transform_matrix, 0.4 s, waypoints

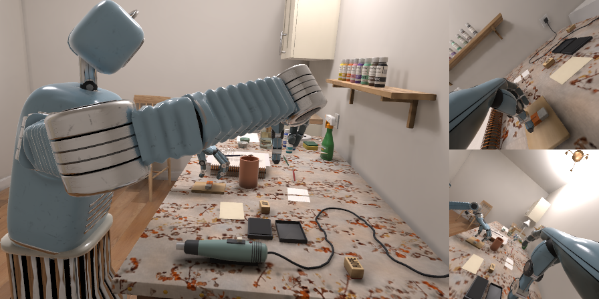R 541 -32 303, -2 35 -94, 10 93 35, 108, tips 16 23 126, 25 155 127, 6 195 115, -11 65 104, -20 77 118. L 342 428 58, 1 1 -100, -100 0 -1, 46, tips 16 -57 128, 25 -120 127, 6 -120 127, -11 -121 122, -28 -124 106. Camera 474 -767 460, -7 97 -25, 100 8 4
right matrix: -0.994 0.104 -0.016 0.541 0.092 0.932 0.351 -0.032 0.051 0.347 -0.936 0.303; gripper: 0.108; thumb: 0.016 0.023 0.126; index: 0.025 0.155 0.127; middle: 0.006 0.195 0.115; ring: -0.011 0.065 0.104; little: -0.020 0.077 0.118
left matrix: 0.002 -1.000 0.007 0.342 -1.000 -0.002 0.007 0.428 -0.007 -0.007 -1.000 0.058; gripper: 0.046; thumb: 0.016 -0.057 0.128; index: 0.025 -0.120 0.127; middle: 0.006 -0.120 0.127; ring: -0.011 -0.121 0.122; little: -0.028 -0.124 0.106

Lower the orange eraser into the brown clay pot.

right ring: -0.009 0.060 0.097; little: -0.017 0.069 0.115
left matrix: 0.011 -1.000 0.007 0.341 -1.000 -0.011 0.007 0.430 -0.006 -0.007 -1.000 0.047; gripper: 0.047; index: 0.025 -0.121 0.127
